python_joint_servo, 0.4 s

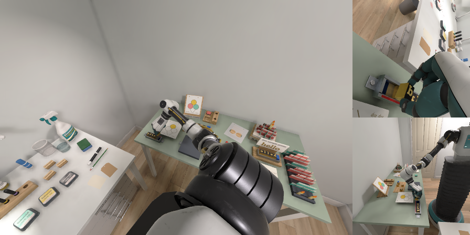R joints 21 38 76 76 -90 -106, 470 -393 877, 33 2 -94, -7 100 0, 12, tips 15 28 124, 15 66 125, 7 45 63, -10 42 56, -22 42 51. Torso joints 424. Base. Head -51 44. Camera 45 -70 1531, 45 -56 -70, -78 -63 0
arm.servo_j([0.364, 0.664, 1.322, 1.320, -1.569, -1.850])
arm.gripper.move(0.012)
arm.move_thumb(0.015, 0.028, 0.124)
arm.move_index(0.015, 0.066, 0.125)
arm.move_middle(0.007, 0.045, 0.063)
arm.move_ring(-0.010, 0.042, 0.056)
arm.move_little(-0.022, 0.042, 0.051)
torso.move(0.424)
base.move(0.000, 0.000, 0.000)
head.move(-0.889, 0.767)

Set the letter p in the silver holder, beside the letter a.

arm.servo_j([0.496, 0.584, 1.171, 1.228, -1.732, -2.045])
arm.gripper.move(0.000)
arm.move_thumb(0.016, 0.040, 0.121)
arm.move_index(0.017, 0.055, 0.122)
arm.move_middle(0.007, 0.045, 0.062)
arm.move_ring(-0.010, 0.042, 0.057)
arm.move_little(-0.021, 0.042, 0.051)
head.move(-0.888, 0.767)
